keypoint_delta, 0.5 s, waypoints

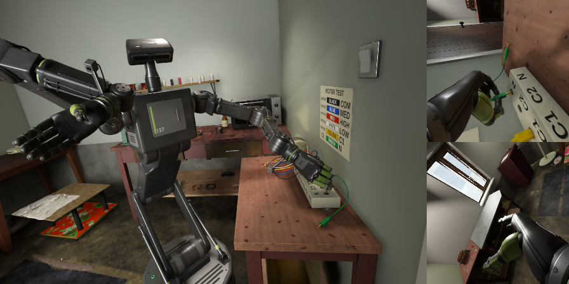R -318 46 385, 24 13 -96, -94 28 -20, 96, tips 15 -12 123, 21 106 124, 4 106 125, -13 107 122, -28 104 102. L 350 376 624, 80 58 -14, 16 1 99, 1, tips 17 -34 107, 19 -57 108, 7 -45 63, -10 -43 56, -22 -42 51. Base. Camera 449, -3 27 96, 99 13 0

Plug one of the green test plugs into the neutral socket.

R500500500t500500500i500500500 L502497498499500496501501505t501494497i501506497m500500500r500500500l500500500 B500500500
